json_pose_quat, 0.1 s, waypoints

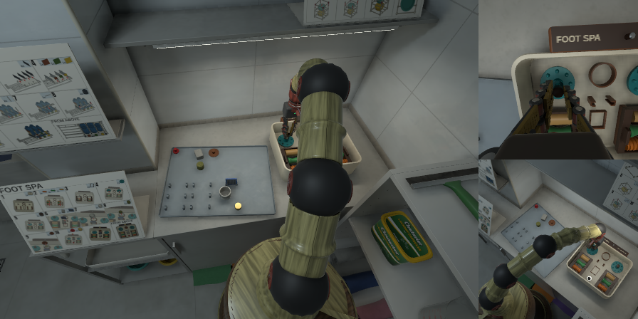R 556 -473 918, 0 1 -100, -41 -91 -1, 20. Base. Camera 41 145 1738, 50 -32 -81, -54 -84 0
{"arm": {"position": [0.556, -0.473, 0.918], "rotation": [0.003, -0.978, 0.209, 0.000], "gripper": 0.020}, "base": [0.000, 0.000, 0.000]}

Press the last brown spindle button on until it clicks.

{"arm": {"position": [0.557, -0.473, 0.912], "rotation": [-0.001, -0.978, 0.209, -0.001], "gripper": 0.013}, "base": [0.000, 0.000, 0.001]}
